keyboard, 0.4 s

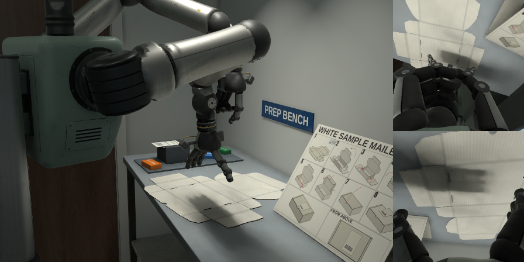R 45 409 1251, 9 100 3, -54 2 84, 126, tips 0 -102 125, 23 100 130, 0 100 130, -23 100 130. L 109 233 1270, 0 100 0, 62 0 -78, 0, tips 0 0 145, 23 -11 109, 0 -12 108, -23 -11 109. Base. Camera 1391, 0 21 98, 100 0 0

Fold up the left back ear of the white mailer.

R> a1 s1 L> a4 f5 w16 k1 q9
